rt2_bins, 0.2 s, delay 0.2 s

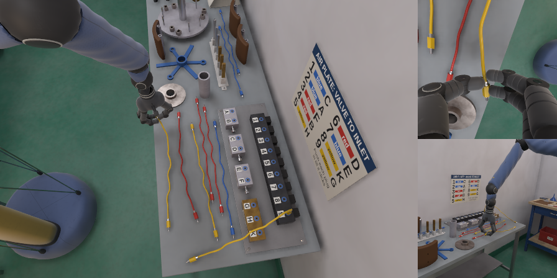R 323 -807 63, 0 -2 -100, -46 89 -2, 3, tips 0 -16 158, 15 7 160, -15 13 160. Base. Camera -267 -1114 1041, 47 6 -88, 11 -99 -1

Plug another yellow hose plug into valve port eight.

0 120 98 138 114 137 135 255 128 128 128 128 128 128 128 128 128 128 128 128
